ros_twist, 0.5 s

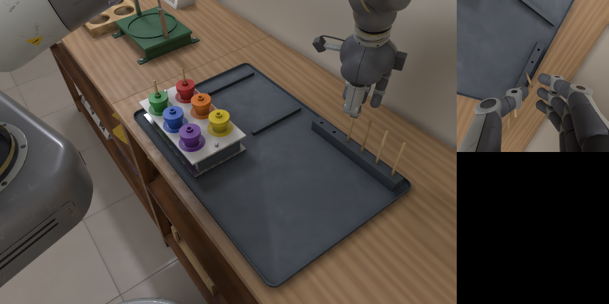R 692 -201 159, 20 3 -98, 97 16 20, 16, tips 0 -21 176, 30 18 178, 0 18 178, -30 18 178. Camera 50 -412 690, 50 47 -73, 63 -77 -6

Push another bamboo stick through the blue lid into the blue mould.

twist: {linear: {x: -0.002, y: 0.007, z: -0.044}, angular: {x: 0.00, y: 0.00, z: 0.00}}
gripper: {position: 0.016}
thumb: {thumb_x: 0.000, thumb_y: 0.000, thumb_z: 0.000}
index: {index_x: 0.000, index_y: 0.000, index_z: 0.000}
middle: {middle_x: 0.000, middle_y: 0.000, middle_z: 0.000}
ring: {ring_x: 0.000, ring_y: 0.000, ring_z: 0.000}
